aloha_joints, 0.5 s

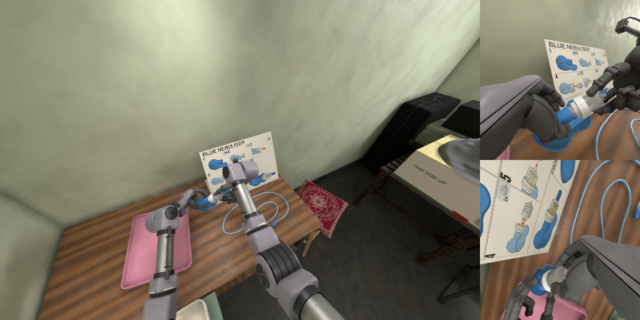R joints 51 -15 52 13 -94 107, 672 -14 147, 10 88 -47, 2 -48 -88, 27, tips 13 25 124, 22 66 125, 5 69 125, -12 43 56, -28 40 51. L joints 31 -7 74 40 -57 -1, 679 57 119, 9 -71 -70, -97 9 -22, 34, tips 15 -22 124, 23 -71 126, 5 -71 125, -11 -40 66, -27 -38 59. Torso joints 469. Base. Head -13 44. Camera 240 -18 787, 70 -16 -70, -22 -98 0
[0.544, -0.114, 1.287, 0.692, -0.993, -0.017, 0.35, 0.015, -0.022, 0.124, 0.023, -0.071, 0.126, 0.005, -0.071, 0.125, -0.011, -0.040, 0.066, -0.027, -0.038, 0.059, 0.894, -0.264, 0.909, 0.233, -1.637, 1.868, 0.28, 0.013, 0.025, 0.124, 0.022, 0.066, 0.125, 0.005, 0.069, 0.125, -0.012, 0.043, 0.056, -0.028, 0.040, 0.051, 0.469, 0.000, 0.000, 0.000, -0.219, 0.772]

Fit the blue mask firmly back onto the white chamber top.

[0.492, -0.131, 1.331, 0.680, -0.915, -0.041, 0.33, 0.015, -0.023, 0.124, 0.023, -0.069, 0.125, 0.005, -0.069, 0.125, -0.011, -0.040, 0.066, -0.027, -0.038, 0.059, 0.892, -0.264, 0.912, 0.233, -1.639, 1.868, 0.12, 0.020, 0.068, 0.104, 0.020, 0.044, 0.117, 0.005, 0.047, 0.116, -0.012, 0.043, 0.056, -0.027, 0.040, 0.051, 0.469, 0.000, 0.000, 0.000, -0.217, 0.773]
